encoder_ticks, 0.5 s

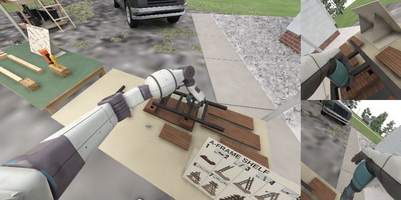R joints 67 76 -15 109 63 -94 32, 630 -573 1297, 5 -7 -100, 96 -29 7, 119, tips 21 -14 152, 30 130 154, 6 130 155. L joints 76 1 -66 66 84 -78 -66, 651 -259 857, 0 -1 -100, 49 87 0, 12, tips 22 -40 153, 30 -73 154, 6 -72 154. Torso joints 507. Base. Head 4 50. Camera 174 5 1472, 64 4 -77, 6 -100 0
2808,2915,1883,3285,2761,982,2415,119,21,-14,152,30,130,154,6,130,155,2914,2055,1298,2794,3001,1161,1300,12,22,-40,153,30,-73,154,6,-72,154,507,0,0,2048,2088,2618

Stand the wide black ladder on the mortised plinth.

2752,2966,1902,3283,2806,1080,2429,119,21,-14,152,30,130,154,6,130,155,2912,2074,1307,2829,3014,1162,1314,0,24,-64,145,29,-59,149,7,-64,151,507,0,0,2048,2086,2619
